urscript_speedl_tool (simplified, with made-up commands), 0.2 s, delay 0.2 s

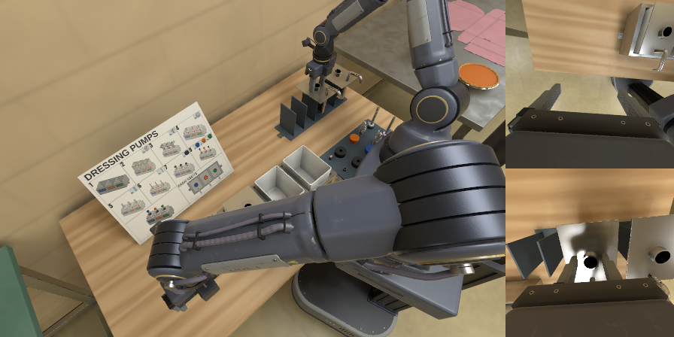R 218 761 887, 0 100 0, 76 0 65, 46. L -122 602 120, 0 100 0, 76 0 65, 110. Base. Camera 906, -4 83 55, 100 5 0

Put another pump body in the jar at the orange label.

right: speedl(in_tool([0.000, 0.000, 0.000, -0.01, -0.01, 0.00]), a=5)
right: rq_move(219)
left: speedl(in_tool([0.000, 0.000, 0.000, 0.00, 0.00, 0.00]), a=5)
left: rq_move(1)
set_base([0.000, 0.000, 0.00])
